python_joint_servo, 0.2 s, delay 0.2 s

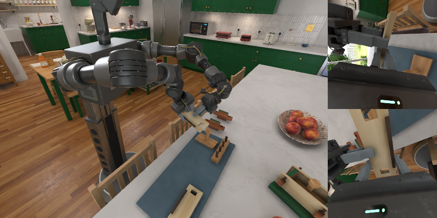R joints 109 13 -113 108 -44 -5 -142, 531 13 173, 26 39 -88, -48 -74 -47, 63. L joints 94 14 -127 62 3 72 -21, 573 16 176, -49 -73 -47, 26 39 -88, 11. Torso joints 832. Base. Camera 698 -657 667, -35 75 -56, 91 43 1
right.servo_j([1.899, 0.220, -1.974, 1.879, -0.776, -0.094, -2.472])
right.gripper.move(0.063)
left.servo_j([1.647, 0.243, -2.224, 1.074, 0.046, 1.250, -0.366])
left.gripper.move(0.011)
torso.move(0.832)
base.move(0.000, 0.000, 0.000)

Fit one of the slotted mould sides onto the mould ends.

right.servo_j([1.900, 0.220, -1.974, 1.884, -0.776, -0.103, -2.471])
right.gripper.move(0.080)
left.servo_j([1.647, 0.243, -2.225, 1.074, 0.046, 1.250, -0.367])
left.gripper.move(0.000)
